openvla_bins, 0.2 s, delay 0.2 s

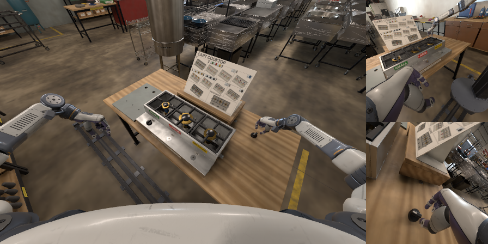R 499 53 799, -1 61 79, -36 -74 57, 15, tips 15 26 124, 15 68 126, 7 44 74, -10 41 66, -22 39 60. L -390 66 598, 24 88 41, -88 37 -29, 17, tips 15 -24 124, 15 -69 126, 6 -43 74, -10 -40 66, -21 -39 60. Base. Head 0 52. Camera 1523, 0 -62 -79

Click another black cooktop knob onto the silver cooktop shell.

123 136 134 128 126 123 36 128 130 128 128 126 128 128 128 128 128 128 128 128 128 128 128 128 128 128 128 128 47 128 128 128 128 128 128 128 128 128 128 128 128 128 128 128 128 128 128 128 128
